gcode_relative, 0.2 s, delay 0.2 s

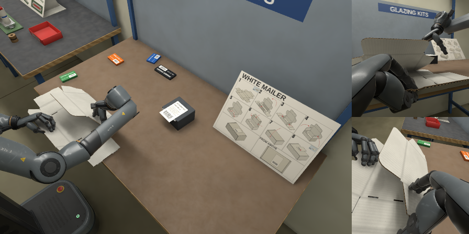R 481 -161 962, -41 -3 -91, 23 96 -14, 96, tips 17 -13 122, 29 101 125, 6 107 125, -18 107 121. L 299 3 901, 38 -70 -61, -87 -4 -49, 0, tips 17 -35 122, 24 -48 123, 6 -55 123, -14 -59 118. Base. Camera 285 -877 1811, 42 46 -78, 74 -68 0

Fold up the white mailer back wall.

T1 G91 G1 X-15.8 Y-0.4 Z-10.1 A0.2 B-5.8 C0.1 S96.0
T1 M100 (index) 0.9 1.4 -0.8
